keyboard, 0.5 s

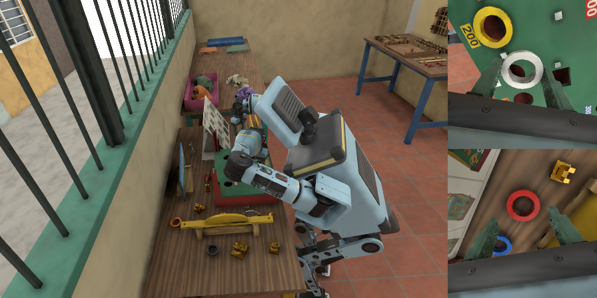R 25 996 1588, 0 100 0, 69 1 72, 71. L 97 927 1110, 0 100 0, -88 0 48, 57. Base. Camera 1065, -5 58 81, 100 8 0

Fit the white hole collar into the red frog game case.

L> d25 f13 w28 e1 x10
